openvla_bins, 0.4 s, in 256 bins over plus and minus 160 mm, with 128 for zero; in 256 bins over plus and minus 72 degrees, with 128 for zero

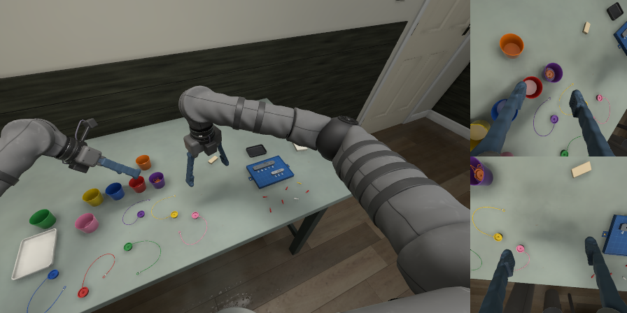R -89 49 663, 0 69 72, 78 -45 44, 124. L -364 48 671, 43 38 82, 85 13 -51, 78. Camera 648, 0 -69 -72

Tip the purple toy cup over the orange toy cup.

128 128 128 128 128 128 255 146 137 152 159 148 147 161
